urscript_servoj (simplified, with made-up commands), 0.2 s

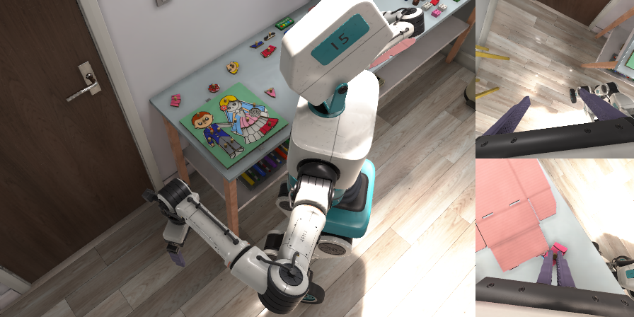R joints 80 133 -108 112 -99 72 -35, 54 -611 25, -17 -5 -98, -27 96 0, 10. L joints -3 112 16 113 115 -92 27, 349 404 267, 0 0 -100, 0 -100 0, 128. Torso joints 309. Base. Camera 84 754 1304, 17 -52 -84, -96 -28 -2
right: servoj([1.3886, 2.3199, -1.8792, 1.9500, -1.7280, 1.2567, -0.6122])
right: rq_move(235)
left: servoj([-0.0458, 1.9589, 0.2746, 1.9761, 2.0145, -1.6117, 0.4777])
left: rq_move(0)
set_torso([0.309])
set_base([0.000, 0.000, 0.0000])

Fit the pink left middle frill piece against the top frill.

right: servoj([1.3841, 2.3253, -1.8652, 1.9548, -1.7218, 1.2657, -0.6150])
right: rq_move(255)
